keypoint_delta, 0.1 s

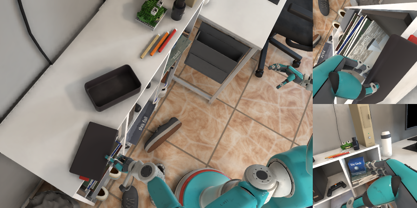R 533 847 457, -90 38 -22, -27 -8 96, 63, tips 10 -8 81, 14 69 82, 3 70 83, -8 70 80, -19 69 68. L -35 909 167, -87 0 49, 0 -100 0, 12, tips 10 -17 83, 17 -38 84, 4 -38 83, -7 -26 44, -14 -26 40. Camera 917, 12 92 36, 99 -13 0

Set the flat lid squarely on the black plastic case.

R500500500500500500500500500 L500500500500512500500488500t501487496i498505497m500503497r500500498l501500498
